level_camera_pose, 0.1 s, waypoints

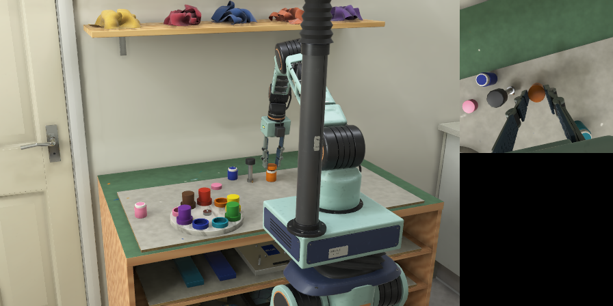R 158 661 1868, -6 99 16, 94 0 35, 39. Base. Camera 1607, 0 32 95, 100 0 0
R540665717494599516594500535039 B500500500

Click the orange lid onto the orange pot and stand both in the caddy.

R540669717494599516594500535026
